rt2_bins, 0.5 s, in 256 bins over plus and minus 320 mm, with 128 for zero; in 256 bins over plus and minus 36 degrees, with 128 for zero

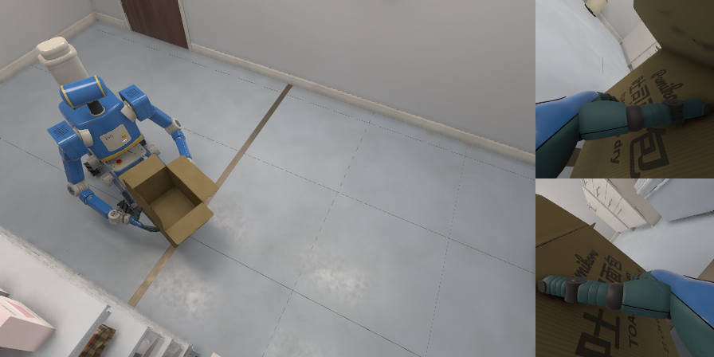R 558 -121 250, 21 98 -4, 94 -22 -28, 96, tips 105 -2 82, 25 130 111, 5 139 114. L 553 113 250, 25 -97 -4, -93 -25 28, 96, tips 105 1 83, 24 -126 113, 5 -137 116. Base. Camera 1672 -245 1959, -40 40 -83, 71 71 0

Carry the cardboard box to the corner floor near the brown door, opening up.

0 128 128 128 128 128 128 0 128 128 128 128 128 128 128 128 128 128 128 128 128 128 128 0 128 128 128 128 128 128 128 128 128 186 161 145
